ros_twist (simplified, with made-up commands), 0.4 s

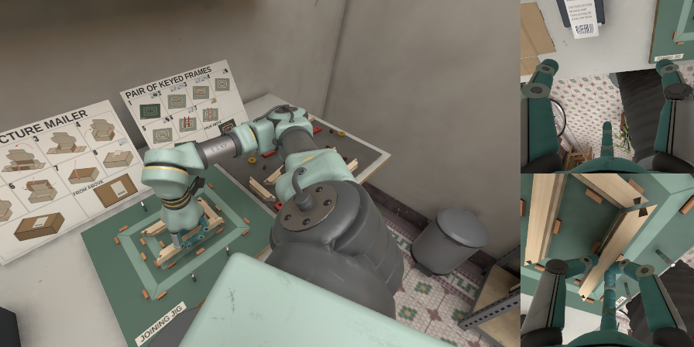R 356 -304 68, 0 0 -100, -92 39 0, 12, tips 0 -22 145, 4 8 142, -6 8 141. L 444 85 279, 0 0 -100, 0 -100 0, 142, tips 0 82 147, 71 -41 147, -71 -41 147. Base. Head -65 44. Camera 60 -76 619, 30 -65 -70, -91 -42 0

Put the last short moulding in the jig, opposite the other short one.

right_twist: {linear: {x: -0.005, y: -0.002, z: -0.021}, angular: {x: -0.17, y: -0.44, z: 0.00}}
right_gripper: {position: 0.017}
right_thumb: {thumb_x: 0.000, thumb_y: 0.000, thumb_z: 0.000}
right_index: {index_x: 0.000, index_y: 0.000, index_z: 0.000}
right_middle: {middle_x: 0.000, middle_y: 0.000, middle_z: 0.000}
left_twist: {linear: {x: 0.000, y: 0.000, z: 0.000}, angular: {x: 0.00, y: 0.00, z: 0.00}}
left_gripper: {position: 0.142}
left_thumb: {thumb_x: 0.000, thumb_y: 0.000, thumb_z: 0.000}
left_index: {index_x: 0.000, index_y: 0.000, index_z: 0.000}
left_middle: {middle_x: 0.000, middle_y: 0.000, middle_z: 0.000}
cmd_vel: {linear: {x: 0.000, y: 0.000}, angular: {z: 0.000}}
head: {pan: 0.00, tilt: 0.00}
